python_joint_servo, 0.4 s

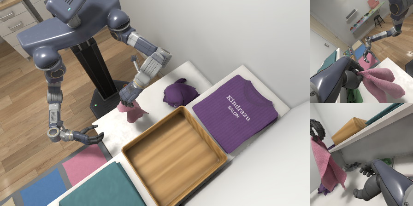R joints 92 27 -70 95 102 -74 -10, 444 -213 208, 2 92 -39, 96 9 26, 54, tips 15 13 124, 21 81 125, 4 81 125, -12 82 122, -27 84 109. L joints 14 90 -40 69 96 -104 -33, 481 9 435, 1 -5 -100, 7 100 -5, 0, tips 12 -50 120, 23 -58 127, 0 -54 126, -12 -48 121, -28 -50 109. Torso joints 572. Base. Camera 848 -98 1286, -30 22 -93, 59 81 0
right.servo_j([1.606, 0.463, -1.217, 1.655, 1.785, -1.295, -0.172])
right.gripper.move(0.054)
right.move_thumb(0.015, 0.013, 0.124)
right.move_index(0.021, 0.081, 0.125)
right.move_middle(0.004, 0.081, 0.125)
right.move_ring(-0.012, 0.082, 0.122)
right.move_little(-0.027, 0.084, 0.109)
left.servo_j([0.236, 1.574, -0.705, 1.201, 1.682, -1.810, -0.584])
left.gripper.move(0.000)
left.move_thumb(0.012, -0.050, 0.120)
left.move_index(0.023, -0.058, 0.127)
left.move_middle(0.000, -0.054, 0.126)
left.move_ring(-0.012, -0.048, 0.121)
left.move_little(-0.028, -0.050, 0.109)
torso.move(0.572)
base.move(0.000, 0.000, 0.000)

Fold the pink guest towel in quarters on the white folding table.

right.servo_j([1.665, 0.362, -1.227, 1.676, 1.754, -1.311, -0.065])
right.gripper.move(0.047)
right.move_thumb(0.015, 0.019, 0.124)
right.move_index(0.021, 0.078, 0.125)
right.move_middle(0.004, 0.079, 0.125)
right.move_ring(-0.012, 0.080, 0.122)
right.move_little(-0.027, 0.082, 0.109)
left.servo_j([0.222, 1.683, -0.809, 1.067, 1.861, -1.844, -0.776])
left.move_thumb(0.021, -0.080, 0.100)
left.move_index(0.019, -0.030, 0.113)
left.move_middle(0.004, -0.040, 0.119)
